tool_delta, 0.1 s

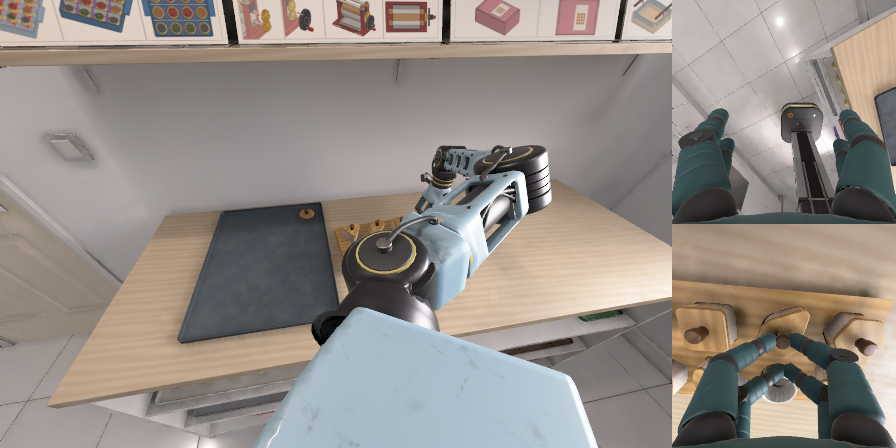R 325 507 598, 0 100 1, 95 0 31, 10, tips 19 -14 130, 19 12 131, -19 6 128, -19 -6 128. L -529 266 -97, 0 100 0, 34 0 94, 112, tips 19 66 131, 19 -66 131, -19 -66 131, -19 66 131. Base. Head -70 42. Camera 578, 0 67 74, 100 0 0

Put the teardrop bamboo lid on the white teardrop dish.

R500500502500500500490t500509497i499484493m500491496r500508496 L500500500500500500500 B500500500 E500500
